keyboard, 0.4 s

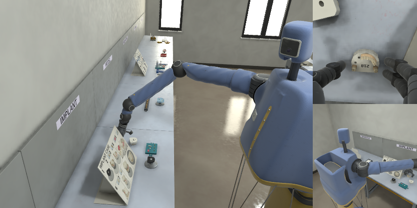R -255 1108 1504, -28 96 2, -5 0 -100, 85, tips 0 -54 177, 15 53 178, -15 53 178. Base. Camera 1139, 2 45 89, 100 -4 0

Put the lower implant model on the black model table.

> a1 f3 x1 thumb 0 2 0 index 0 -2 0 middle 0 -2 0
